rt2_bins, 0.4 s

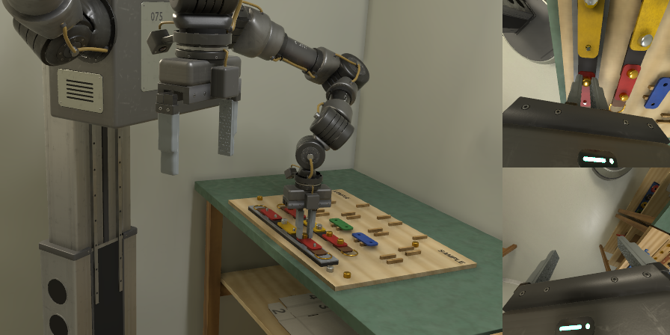R 485 -407 425, 0 0 -100, 0 100 0, 110. L 292 327 47, 0 0 -100, 70 71 0, 16. Base. Camera 941 -1050 627, -49 83 -27, 85 52 5

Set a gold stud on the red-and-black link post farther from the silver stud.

0 128 128 128 128 128 128 0 128 128 128 128 128 128 184 128 128 128
